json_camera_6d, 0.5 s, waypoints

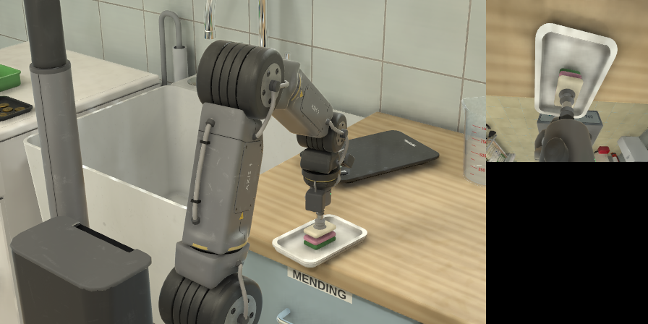R 144 123 1518, 2 91 42, 92 14 -36, 0. Camera 789, -2 -91 -42
{"arm": {"position": [0.144, 0.123, 1.518], "rotation": [0.388, -0.391, 0.835, 0.921, 0.143, -0.361], "gripper": 0.000}}

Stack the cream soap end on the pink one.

{"arm": {"position": [0.144, 0.129, 1.520], "rotation": [0.386, -0.392, 0.835, 0.922, 0.142, -0.360], "gripper": 0.040}}
